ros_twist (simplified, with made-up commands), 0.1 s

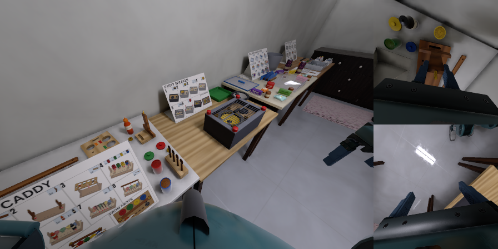R 325 -462 284, 0 0 -100, 0 100 0, 110. L 150 728 215, 0 -1 -100, 64 77 0, 35. Base. Camera 112 4 604, 74 3 -67, 4 -100 0

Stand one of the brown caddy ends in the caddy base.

right_twist: {linear: {x: 0.000, y: 0.000, z: 0.000}, angular: {x: 0.00, y: 0.00, z: 0.00}}
right_gripper: {position: 0.110}
left_twist: {linear: {x: -0.002, y: 0.000, z: -0.064}, angular: {x: 0.00, y: 0.00, z: 0.00}}
left_gripper: {position: 0.000}
cmd_vel: {linear: {x: 0.000, y: 0.000}, angular: {z: 0.00}}
